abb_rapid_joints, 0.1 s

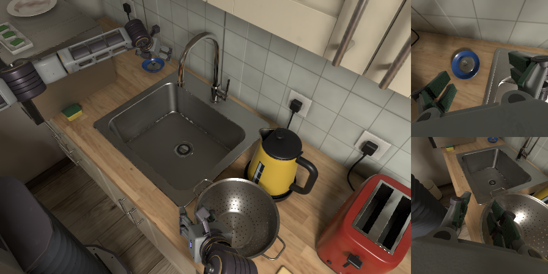R joints 3 49 28 116 -78 96 -27, 475 -369 368, 31 73 -61, 82 -54 -22, 46. L joints 84 13 -67 31 -138 71 48, 904 284 297, 51 28 -81, 48 -88 0, 112. Torso joints 354. Camera 282 -586 1061, 45 42 -79, 69 -73 1
T_ROB_R: MoveAbsJ [2.7,48.9,27.8,116.2,-78.1,96.4,-27.2], vmax, fine, tool0;
T_ROB_R: g_MoveTo 46.4;
T_ROB_L: MoveAbsJ [83.6,12.7,-66.9,31.4,-138.0,70.5,48.2], vmax, fine, tool0;
T_ROB_L: g_MoveTo 111.8;
Set_torso [353.9];

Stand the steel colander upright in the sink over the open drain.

T_ROB_R: MoveAbsJ [7.4,56.2,19.9,117.3,-82.8,98.0,-26.2], vmax, fine, tool0;
T_ROB_R: g_MoveTo 46.1;
T_ROB_L: MoveAbsJ [83.6,12.7,-66.9,31.5,-137.9,70.6,48.2], vmax, fine, tool0;
